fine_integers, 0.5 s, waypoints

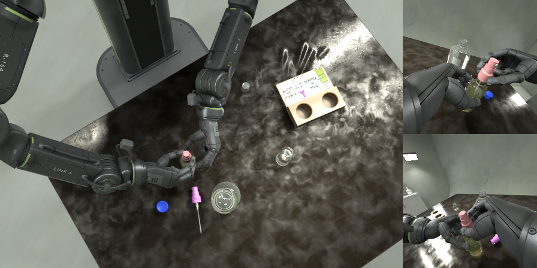R 451 -141 144, -20 83 -52, 95 30 12, 18, tips 13 24 104, 19 55 105, 5 55 105, -8 36 47, -19 35 43. L 452 -131 94, 13 -87 -47, -99 -15 1, 30, tips 12 -15 105, 20 -58 105, 4 -57 106, -9 -36 47, -18 -35 43. Base. Camera 662 -230 1287, -20 13 -97, 54 84 0
45107,-14118,14444,-12649,-18586,-8417,1777,1303,2444,10430,1934,5479,10482,491,5484,10539,-812,3572,4672,-1853,3528,4266,45247,-13052,9448,17019,-14523,10101,3026,1197,-1466,10472,1979,-5791,10540,450,-5713,10568,-859,-3621,4672,-1820,-3484,4284,0,0,0

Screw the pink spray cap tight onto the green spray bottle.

45036,-14080,14057,-12383,-17447,-8320,284,1350,3973,9932,1936,4882,10368,467,4631,10217,-823,3500,4740,-1829,3529,4265,45238,-13043,9455,17015,-14522,10104,1584,1335,-3575,10033,1861,-4705,10246,472,-4684,10152,-886,-3561,4708,-1789,-3481,4292,-7,-18,-1
